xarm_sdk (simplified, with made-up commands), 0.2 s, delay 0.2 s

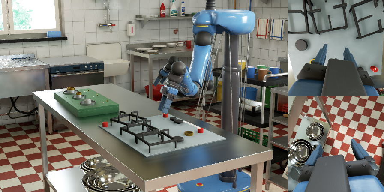R 396 -368 35, 51 -25 -82, -43 -90 0, 94. L 305 755 120, 35 16 -92, 34 -94 -4, 55. Base. Camera 202 2724 650, 10 -97 -23, -100 -10 -1
right.set_servo_cartesian([396.4, -368.1, 35.3, 179.9, -34.4, -25.6])
right.set_gripper_position(850)
left.set_servo_cartesian([304.5, 755.0, 120.2, -177.5, -22.3, 18.7])
left.set_gripper_position(498)
base.move(0.0, 0.0, 0.0)

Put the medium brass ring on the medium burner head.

right.set_servo_cartesian([396.3, -367.9, 35.4, 179.9, -34.4, -25.6])
left.set_servo_cartesian([213.8, 792.9, 111.0, -176.6, -21.4, 10.0])
